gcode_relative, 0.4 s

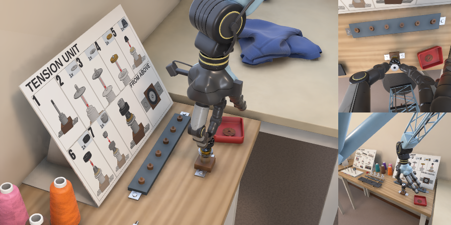R 614 -79 97, 1 0 -100, -31 -95 0, 25, tips 0 -25 176, 30 124 157, 0 23 178, -30 122 159. Camera 532 808 778, 15 -80 -58, -98 -20 2

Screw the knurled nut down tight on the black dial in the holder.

G91 G1 X-0.1 Y-0.1 Z0.4 A-0.6 B0.0 C38.0 S25.2
